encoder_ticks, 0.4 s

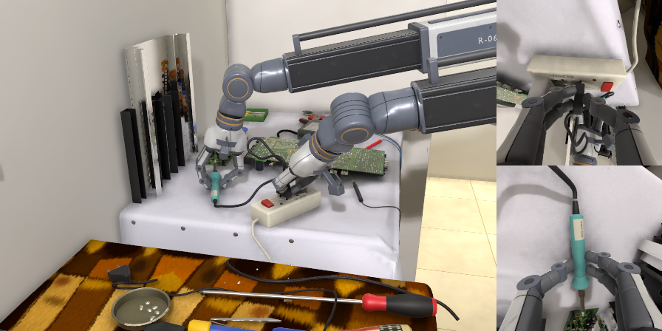R joints 31 81 237 -7 -66 -2, 648 -556 24, 16 -23 -96, 88 -42 24, 13, tips 0 -15 144, 12 15 146, -12 16 146. L joints -36 79 222 39 -54 -151, 575 -371 69, 6 -68 -73, 99 13 -3, 7, tips 0 12 144, 12 -12 146, -12 -12 146. Torso joints 619. Camera 1073 388 489, -44 -81 -38, -87 49 -3
2397,2964,237,1967,1299,2024,13,0,-15,144,12,15,146,-12,16,146,1635,2950,222,2489,1430,324,7,0,12,144,12,-12,146,-12,-12,146,619

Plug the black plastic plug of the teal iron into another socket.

2397,2964,237,1967,1299,2024,0,0,-2,138,12,5,142,-12,5,142,1635,2942,224,2493,1436,318,0,0,-19,125,12,14,132,-12,13,132,619
